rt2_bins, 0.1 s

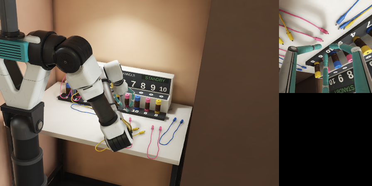R 529 -273 82, 44 -15 -88, 87 32 38, 27, tips 0 -20 200, 17 10 200, -17 10 199. Base. Camera -886 -646 864, 88 19 -43, 25 -97 8

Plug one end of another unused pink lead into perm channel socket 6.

0 126 118 125 122 135 147 216 128 128 128 128 128 128 128 128 128 128 128 128
